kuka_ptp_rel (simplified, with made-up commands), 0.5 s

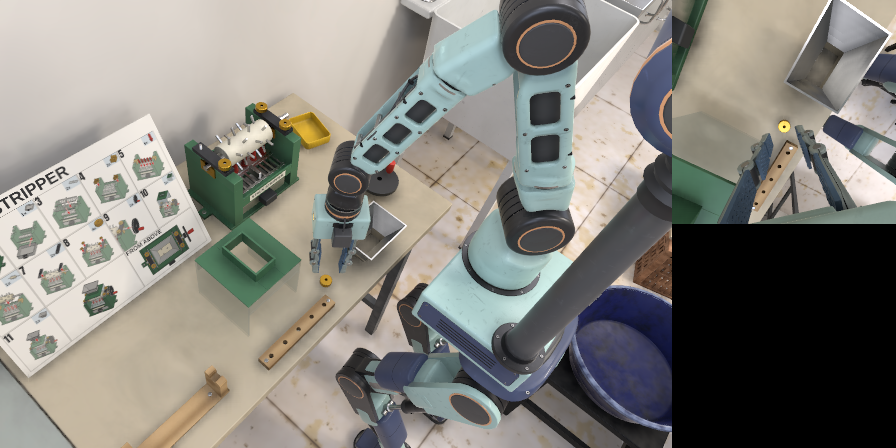R joints -40 17 -7 139 5 24 74, 289 172 842, 0 0 -100, -71 -70 0, 41. Torso joints 319. Base. Camera -7 683 1749, 31 -52 -80, -75 -64 13

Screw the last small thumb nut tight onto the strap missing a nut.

PTP_REL {A1 1.41, A2 4.41, A3 1.33, A4 0.38, A5 1.32, A6 -4.80, A7 -1.93}
